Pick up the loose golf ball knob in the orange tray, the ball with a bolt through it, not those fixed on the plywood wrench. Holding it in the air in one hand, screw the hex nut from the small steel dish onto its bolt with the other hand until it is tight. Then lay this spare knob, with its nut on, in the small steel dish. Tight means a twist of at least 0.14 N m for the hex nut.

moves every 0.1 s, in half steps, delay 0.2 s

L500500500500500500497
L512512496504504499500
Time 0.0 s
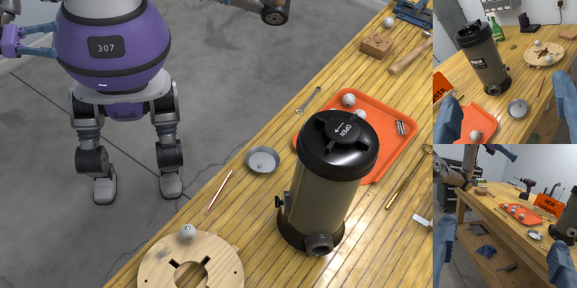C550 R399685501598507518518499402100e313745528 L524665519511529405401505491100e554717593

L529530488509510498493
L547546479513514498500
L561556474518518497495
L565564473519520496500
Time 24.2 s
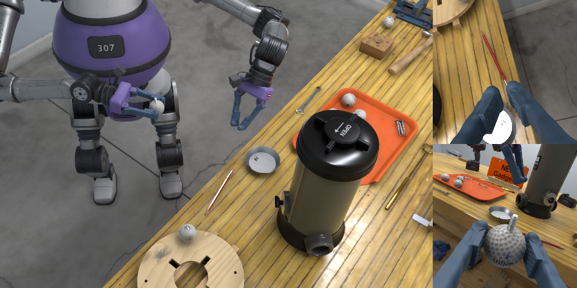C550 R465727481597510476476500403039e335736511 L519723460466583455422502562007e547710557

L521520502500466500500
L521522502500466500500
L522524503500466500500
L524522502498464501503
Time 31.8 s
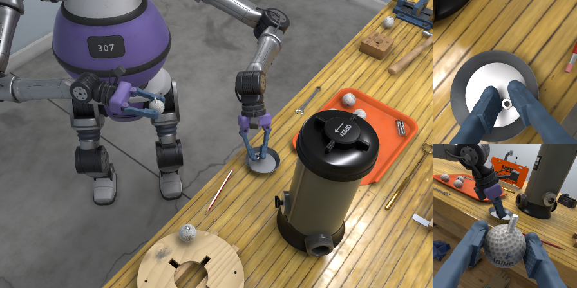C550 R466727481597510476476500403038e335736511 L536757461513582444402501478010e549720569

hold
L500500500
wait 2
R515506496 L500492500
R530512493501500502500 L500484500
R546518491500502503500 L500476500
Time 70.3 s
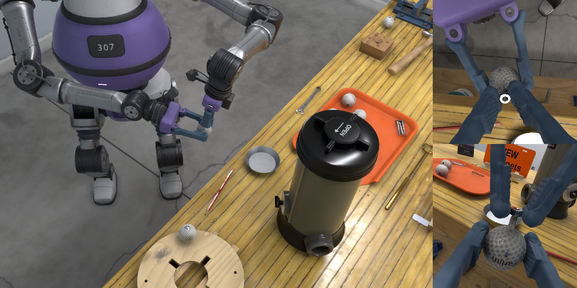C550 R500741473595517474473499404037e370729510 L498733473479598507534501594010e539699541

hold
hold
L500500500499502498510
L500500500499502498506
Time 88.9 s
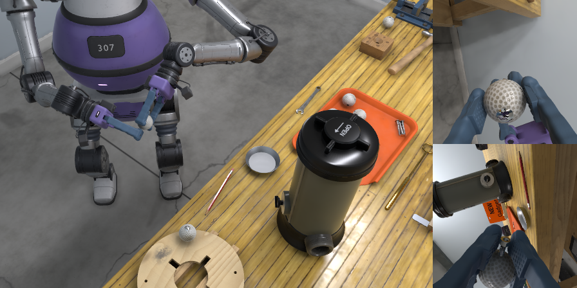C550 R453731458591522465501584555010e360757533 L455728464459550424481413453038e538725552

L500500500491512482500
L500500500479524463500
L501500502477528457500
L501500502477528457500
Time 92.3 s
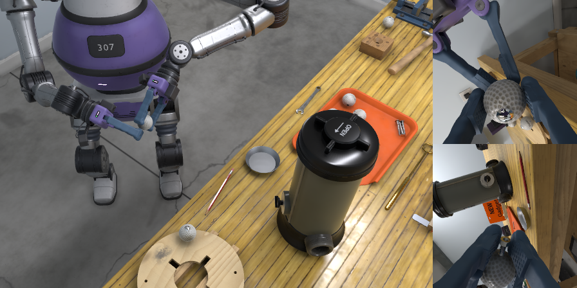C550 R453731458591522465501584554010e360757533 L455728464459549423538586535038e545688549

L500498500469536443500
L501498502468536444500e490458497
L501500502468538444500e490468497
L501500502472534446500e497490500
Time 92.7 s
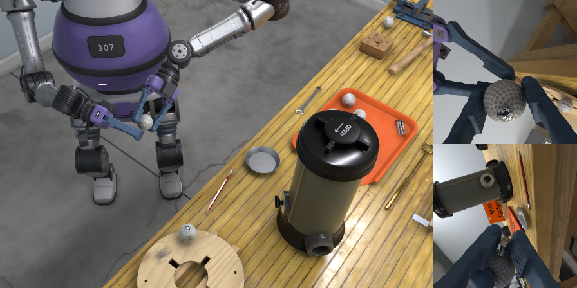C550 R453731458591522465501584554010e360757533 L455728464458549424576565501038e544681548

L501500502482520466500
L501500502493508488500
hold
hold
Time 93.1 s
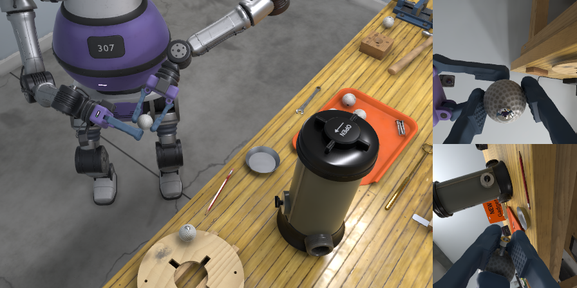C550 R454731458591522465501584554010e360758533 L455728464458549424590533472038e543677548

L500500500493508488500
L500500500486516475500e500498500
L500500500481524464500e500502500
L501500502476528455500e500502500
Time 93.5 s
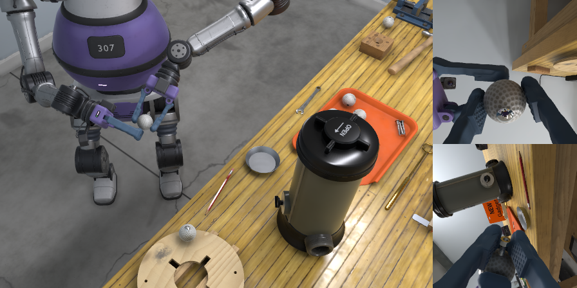C550 R454731458591522465501584554010e360758533 L455728464458549424591528469038e543676548

L501500502473532448500e500500500
L501500502469538443500e502496503
L501500502467540440500e497494500
L501498502467540440500e497492500
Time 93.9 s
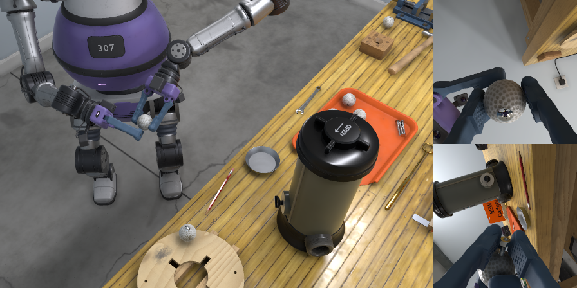C550 R454731458591522465501584554010e360758533 L455728464458550424585493449038e543677547

L498498501467538440500
L498500501467538440500
L500500503467540440500
L501500502468538441500
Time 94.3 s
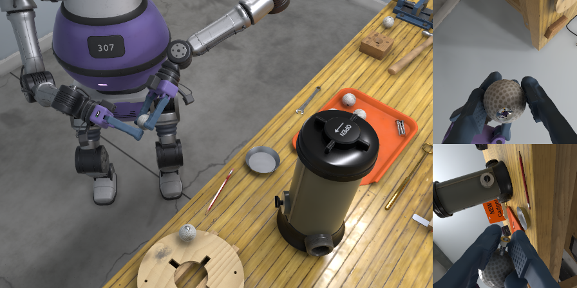C550 R454731458591522465501584554010e360757533 L456728464458550424554446435038e542675547

L501500502475530451500
L501500502483522465500
L501500502491512482500
hold
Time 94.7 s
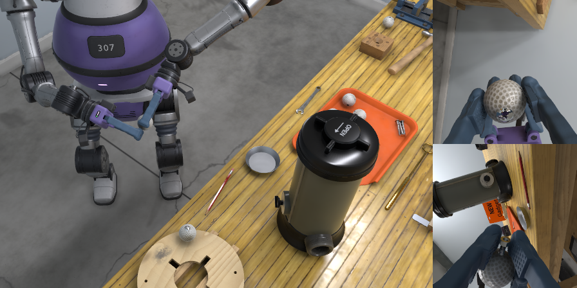C550 R454731458591522465501584555010e360757533 L455728464459550424509419442038e539667546

hold
R499500498501500502510
R499500498501500502509
hold
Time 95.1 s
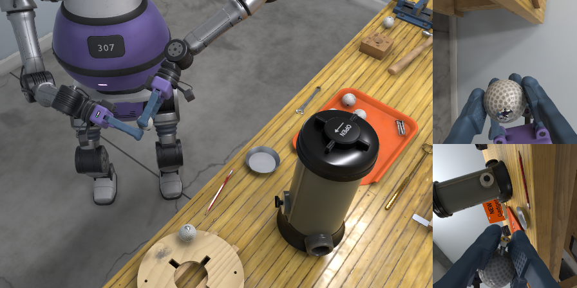C550 R454731458591522465501584555010e360757533 L456728464459550424499416446038e538665546

L500498500500500500500
hold
hold
L500500500502496506500
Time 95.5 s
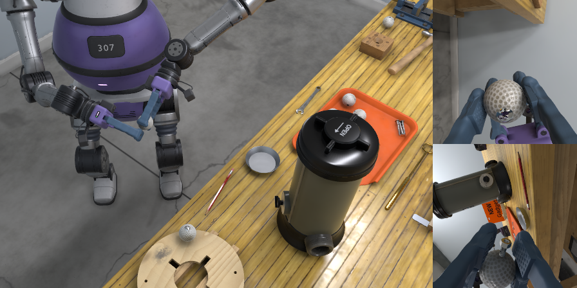C550 R453731458591523465500583555020e360757533 L456728464459550424498416446038e538665546

L500500500519478536500
L500500500537458565500
L500500500542448579500
L500500500544448582500
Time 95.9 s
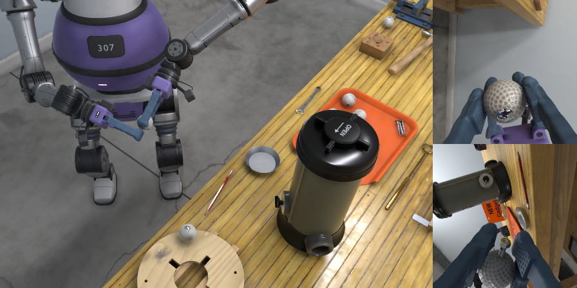C550 R453731458591523465500583555019e360757533 L455728464458550424512420441038e539667546

L500498500544448582500e516550508
L500498500543448580500
L498500501543448580500
L500500500544448582500
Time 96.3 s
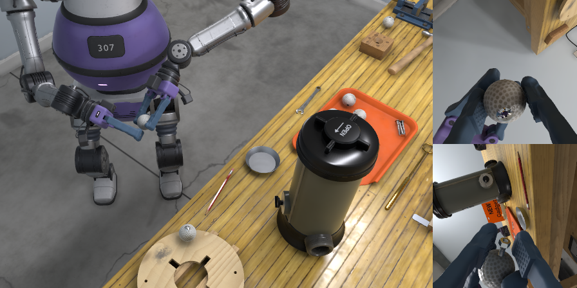C550 R453731458591523465500583555019e360757533 L456728464458550424573469439038e544679548

L500500500544446582500e505544504
L500500500543446580500
L500500500543448580500
L500500500544448582500
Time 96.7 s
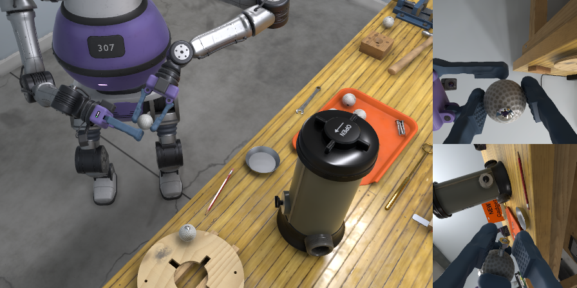C550 R453731458591523465500583555019e360757533 L456728464458550424589537475038e545690549

L500500500544448582500e498538504
L500500500543448580500
L500498500544446582500
L500500500544446582500
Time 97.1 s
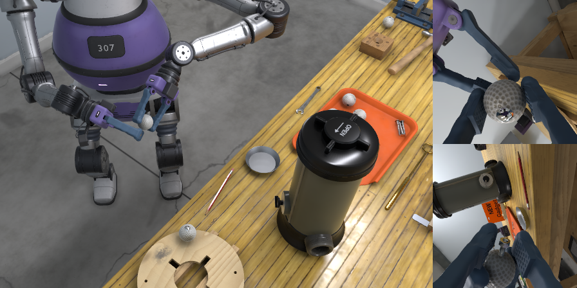C550 R453731458591523465500583555019e360757533 L456728464458550424550583526038e545699550

L499500498543446580500e494536502
L500500500543448580500
L500500500544448582500
L498500501544446582500
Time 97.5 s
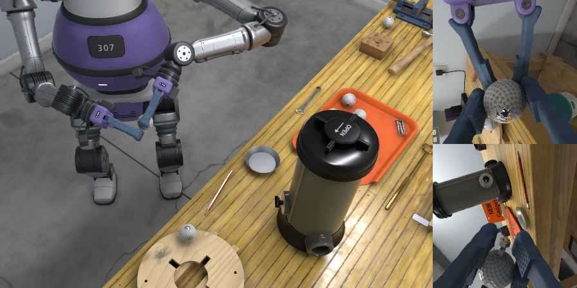C550 R453731458591523465500583555019e360757533 L456728464459550423479576561038e544708551

L500500500543446580500
L500500500543446580500e487538502
L500500500544448582500
L500500500544448582500
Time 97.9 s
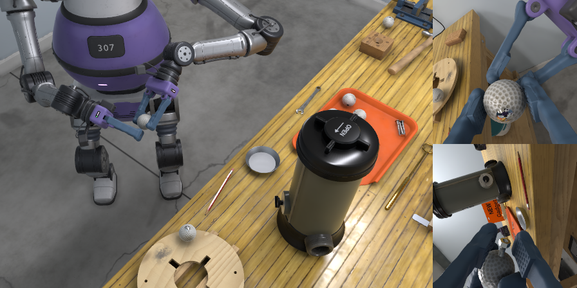C550 R453731458591523465500583555019e360757533 L456728464459550423421523557038e542717552

L500500500543446580500
L500500500543446580500
L500500500543448580500e472546503
L499500498544448582500
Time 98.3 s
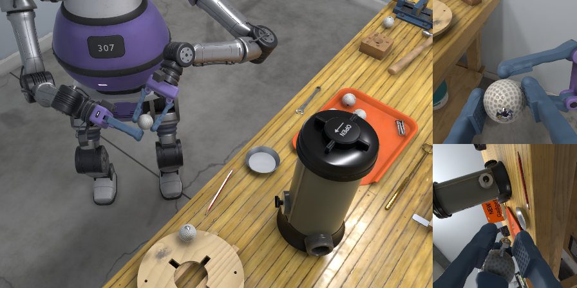C550 R453731458591523465500583555019e360757533 L456728464459550424413454517038e537727553

L499498498544446582500
L500500500545446579500
L498500501545448579500e454548505
L500500500541452574500
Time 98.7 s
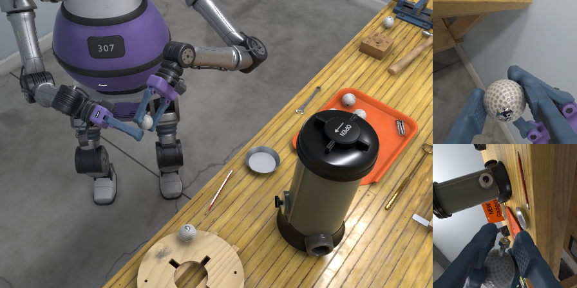C550 R453731458591523465500583555019e360757532 L456727464459550424459415466038e530738553

L500500500525468546500
L500500500508488517500
hold
hold
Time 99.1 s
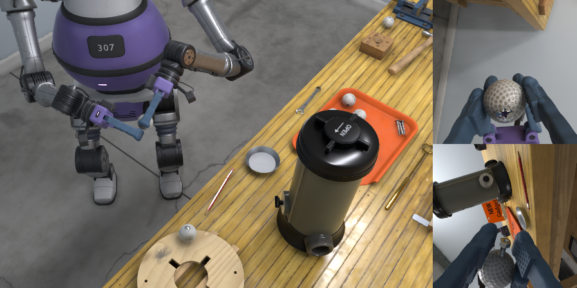C550 R453731458591523465500583555019e360757533 L456728464459550424518423439038e521747554

R498500501
R498500501500500500481
hold
hold
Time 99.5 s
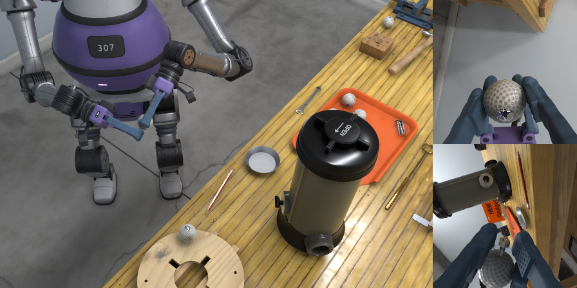C550 R453731458591523465500583555019e360757533 L456728464459550424519423439038e521748555

hold
hold
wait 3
L500500500494508489500
L500500500486516475500
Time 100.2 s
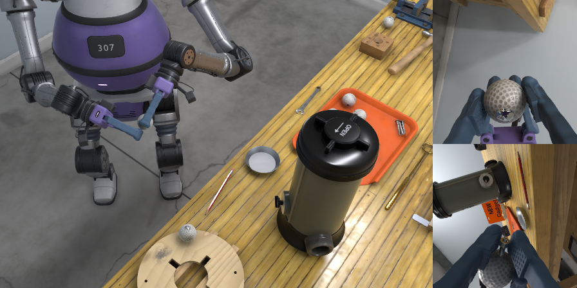C550 R453731458591523465500583555010e360757533 L456728464458550424519423439038e521748555

L500500500481522464500
L500500500476528455500
L500500500472536446500
L500500500467540440500
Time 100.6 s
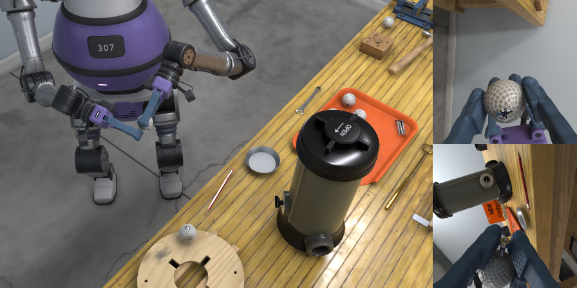C550 R453731458591522465501584555010e360758533 L456728464459550424501417445038e524745554

L500500500465540437500e539456495
L500500500465540437500
L500500500465542437500
L500500500466540438500
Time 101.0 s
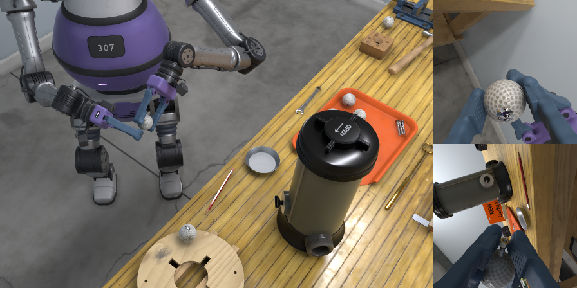C550 R453731458591522465501584555010e360758533 L456728464459550424451417472038e531736553

L500500500474532449500
L500500500482522466500
L500500500491512482500
hold
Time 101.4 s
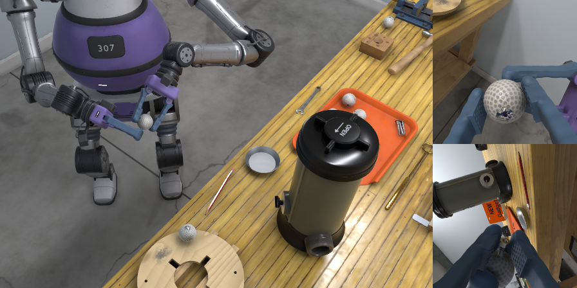C550 R453731458591522465501584555010e360758533 L455727464459550424417444508038e536729553

hold
hold
L500500500493508488500
L500500500485516474500
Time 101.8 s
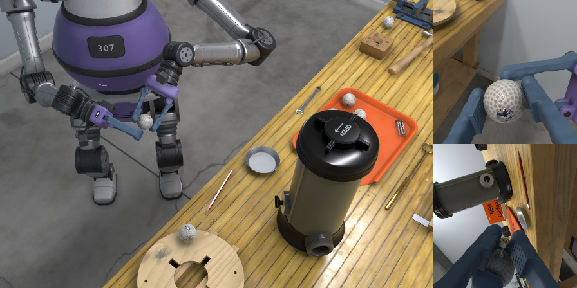C550 R453731458591522465501584555010e360758533 L455727464459550424414451514038e537727552

L500500500479524463500
L500500500476528455500
L502500499471534449500e516464498
L500500500468538441500
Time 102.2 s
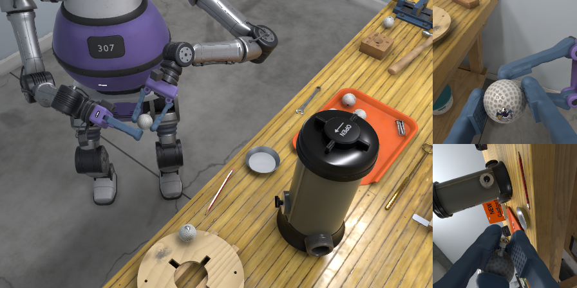C550 R453731458591522465501584555010e360758533 L455727464459550424409472531038e539725552

L501500502466538438500
L500500500466540438500
L502500499466540438500
L502500499466540438500
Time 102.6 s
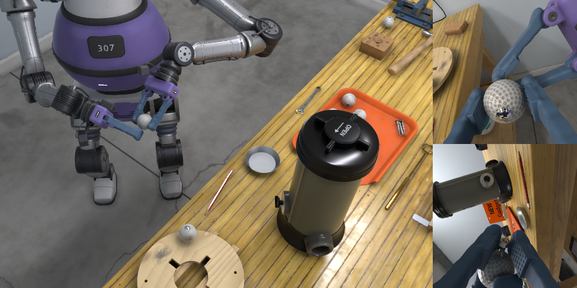C550 R453731458591522465501584555010e360758533 L455728464459549423420521556038e542718552

L500500500466538438500
L500500500466538438500e506466495
L500500500467540437500
L502500499467540437500
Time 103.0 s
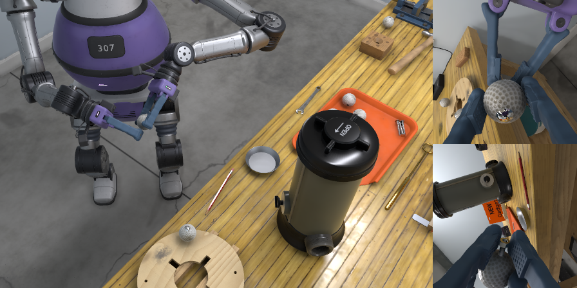C550 R453731458591522465501584555010e360758533 L455728464459549423459565564038e543712551

L500500500467538440500
L500500500466540438500
L500498500466540438500
L500498500466540438500e502466496
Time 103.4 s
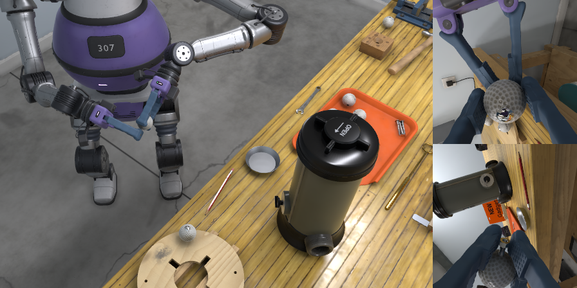C550 R453731458591522465501584555010e360758533 L455728464459549423512586549038e545705550

L500500500466540438500
L500500500466540438500
L500500500466540438500
L500498500467540440500
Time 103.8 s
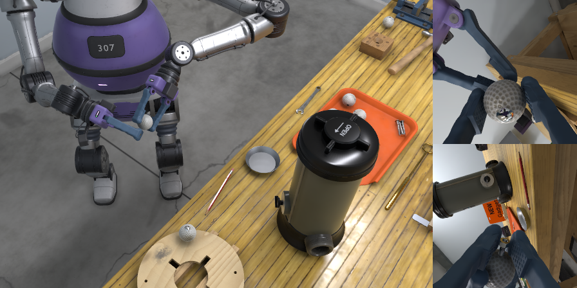C550 R453731458591522464501584555010e360758533 L455728464458549424562577516038e545698550

L500498500467540440500e499464496
L500500500466540438500
L500500500466540438500
L500500500466540438500
